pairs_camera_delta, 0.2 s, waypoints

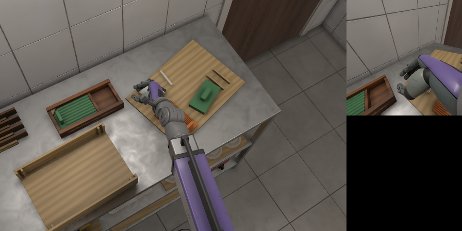R -134 -84 1456, -77 5 64, 30 -85 43, 19, tips 15 30 121, 23 65 123, 6 64 122, -8 31 77, -18 32 69. Base. Camera 1411, 9 -42 -90

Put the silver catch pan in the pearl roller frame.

position x=+52 y=-15 z=+12 rotation rx=-1.0 ry=+5.2 rz=+9.1 grip=+3 thumb thumb_x=+0 thumb_y=-1 thumb_z=+1 index index_x=+0 index_y=+2 index_z=+0 middle middle_x=+0 middle_y=+2 middle_z=+1 ring ring_x=+0 ring_y=+0 ring_z=+0 little little_x=+0 little_y=+0 little_z=+2 | base forward=+0 left=+0 turn_left=+0.0
